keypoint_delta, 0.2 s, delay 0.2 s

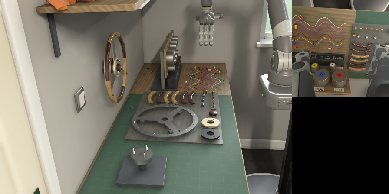R 361 526 1945, 0 100 0, -17 0 -99, 152, tips 0 -92 176, 30 90 178, 0 90 178, -30 90 178. Base. Camera 879, -2 43 90, 100 6 0

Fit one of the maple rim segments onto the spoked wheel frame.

R491504495505501494496500505t500508500i500492500m500492500r500492500 B500500500
